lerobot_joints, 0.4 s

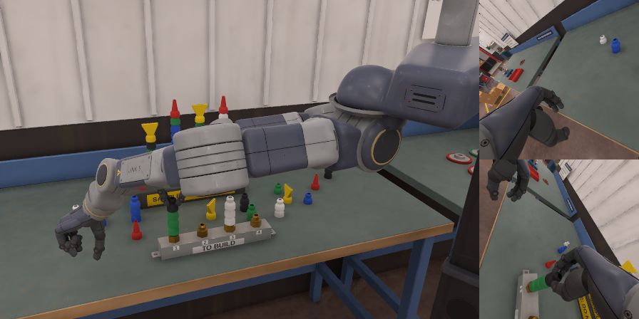R joints -29 70 -68 44 26 -60 45, 553 257 1014, 16 -4 -99, 85 51 12, 12, tips 14 32 124, 24 59 126, 6 60 125, -10 42 56, -22 42 51. L joints 72 93 -116 76 73 -34 42, 538 512 993, 0 0 -100, -92 -40 0, 38, tips 14 -21 124, 24 -73 125, 6 -74 125, -10 -41 66, -21 -39 60. Torso joints 685. Base. Camera -221 866 1555, 61 -68 -40, -74 -67 2
{"right_j1.pos": -28.6, "right_j2.pos": 70.4, "right_j3.pos": -68.2, "right_j4.pos": 43.6, "right_j5.pos": 26.2, "right_j6.pos": -60.5, "right_j7.pos": 45.2, "right_grip.pos": 12, "right_thumb_x.pos": 13.9, "right_thumb_y.pos": 32.3, "right_thumb_z.pos": 124.0, "right_index_x.pos": 24.1, "right_index_y.pos": 58.9, "right_index_z.pos": 125.6, "right_middle_x.pos": 5.6, "right_middle_y.pos": 59.7, "right_middle_z.pos": 125.2, "right_ring_x.pos": -10.0, "right_ring_y.pos": 42.1, "right_ring_z.pos": 56.1, "right_little_x.pos": -21.9, "right_little_y.pos": 42.1, "right_little_z.pos": 50.7, "left_j1.pos": 72.3, "left_j2.pos": 92.6, "left_j3.pos": -116.1, "left_j4.pos": 75.5, "left_j5.pos": 73.2, "left_j6.pos": -33.6, "left_j7.pos": 41.9, "left_grip.pos": 39, "left_thumb_x.pos": 14.5, "left_thumb_y.pos": -20.6, "left_thumb_z.pos": 124.1, "left_index_x.pos": 23.8, "left_index_y.pos": -73.4, "left_index_z.pos": 125.0, "left_middle_x.pos": 6.4, "left_middle_y.pos": -73.5, "left_middle_z.pos": 125.1, "left_ring_x.pos": -9.8, "left_ring_y.pos": -40.7, "left_ring_z.pos": 66.2, "left_little_x.pos": -21.4, "left_little_y.pos": -38.6, "left_little_z.pos": 59.9, "t1.pos": 685.5, "forward.pos": 0.0, "left.pos": 0.0, "turn_left.pos": 0.0}

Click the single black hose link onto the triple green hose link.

{"right_j1.pos": -29.0, "right_j2.pos": 69.0, "right_j3.pos": -68.4, "right_j4.pos": 41.9, "right_j5.pos": 26.1, "right_j6.pos": -59.0, "right_j7.pos": 45.2, "right_grip.pos": 0, "right_thumb_x.pos": 16.8, "right_thumb_y.pos": 51.3, "right_thumb_z.pos": 117.6, "right_index_x.pos": 21.9, "right_index_y.pos": 48.2, "right_index_z.pos": 121.8, "right_middle_x.pos": 5.2, "right_middle_y.pos": 48.8, "right_middle_z.pos": 121.4, "right_ring_x.pos": -10.2, "right_ring_y.pos": 42.3, "right_ring_z.pos": 56.0, "right_little_x.pos": -21.4, "right_little_y.pos": 41.7, "right_little_z.pos": 50.9, "left_j1.pos": 71.8, "left_j2.pos": 92.4, "left_j3.pos": -116.0, "left_j4.pos": 74.6, "left_j5.pos": 73.9, "left_j6.pos": -33.7, "left_j7.pos": 41.1, "left_grip.pos": 40, "left_thumb_x.pos": 14.6, "left_thumb_y.pos": -20.3, "left_thumb_z.pos": 124.0, "left_index_x.pos": 23.8, "left_index_y.pos": -73.3, "left_index_z.pos": 125.1, "left_middle_x.pos": 6.4, "left_middle_y.pos": -73.8, "left_middle_z.pos": 125.0, "left_ring_x.pos": -9.9, "left_ring_y.pos": -40.7, "left_ring_z.pos": 66.2, "left_little_x.pos": -21.0, "left_little_y.pos": -39.1, "left_little_z.pos": 59.5, "t1.pos": 684.4, "forward.pos": 0.0, "left.pos": 0.0, "turn_left.pos": 0.0}
